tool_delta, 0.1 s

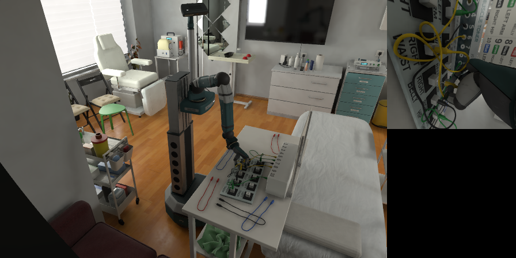R 271 994 1236, -22 65 -73, 97 4 -26, 0, tips 18 36 106, 19 57 108, 7 45 62. Base. Camera 1915, -1 49 87, 100 3 0

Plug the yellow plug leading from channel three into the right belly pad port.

R502500501500500500499t501505498i500494497m500500500 B500500500
